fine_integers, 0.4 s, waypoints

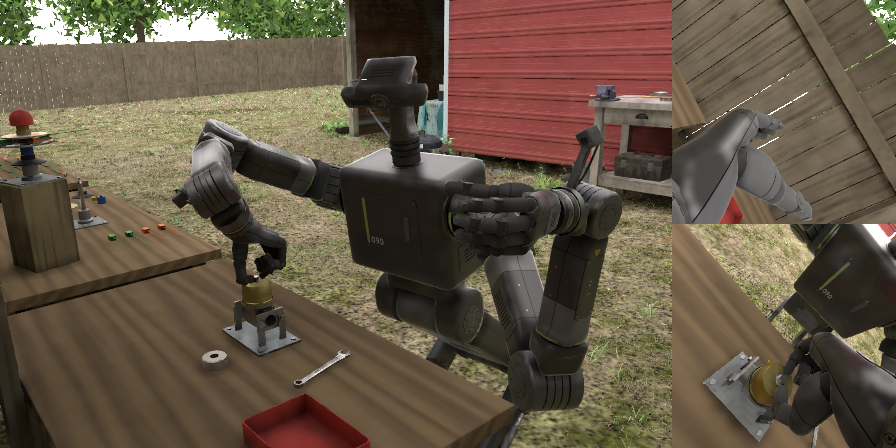R 442 -38 971, 1 0 -100, -99 -16 -1, 8, tips 18 31 106, 18 64 108, 6 43 74, -10 41 66, -21 39 59. L 450 398 1194, 65 -74 16, -76 -65 1, 96, tips 15 12 123, 21 -106 124, 4 -106 125, -13 -107 122, -28 -104 102. Base. Camera 1068 800 1378, -68 -68 -28, -70 71 -4
44232,-3763,97052,-23826,20363,-168,755,1802,3093,10594,1793,6359,10798,609,4338,7377,-976,4062,6551,-2148,3903,5925,44991,39768,119407,15514,-6968,18188,9600,1501,1197,12309,2112,-10564,12424,399,-10617,12530,-1257,-10690,12154,-2815,-10436,10223,0,0,0

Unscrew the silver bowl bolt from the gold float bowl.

44435,-3960,97103,-11949,29024,-88,798,1804,3085,10595,1769,6475,10771,605,4364,7267,-981,4065,6500,-2132,3885,5975,44982,39720,119433,15516,-6989,18197,9600,1500,1194,12310,2112,-10563,12425,399,-10616,12531,-1257,-10691,12154,-2815,-10435,10223,-10,31,5
